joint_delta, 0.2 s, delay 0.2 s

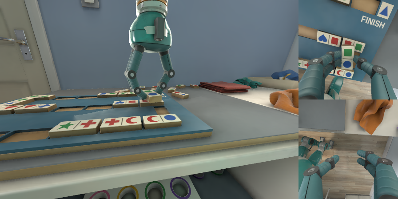R joints 126 120 -65 125 -60 107 -72, 335 -388 217, -1 0 -100, 37 -93 0, 44, tips 0 -31 146, 12 30 146, -12 30 147. L joints 133 51 -87 117 -77 80 30, 414 29 73, 1 1 -100, 46 -89 0, 25, tips 0 20 145, 12 -22 147, -12 -22 147. Torso joints 319. Base. Head 6 17. Camera 180 9 125, 95 10 -30, 10 -99 0

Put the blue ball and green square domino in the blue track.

R500500500500500500500501t500500500i500501500m500500500 L491450511495486497422485t500489496i500509497m500509497 E500500
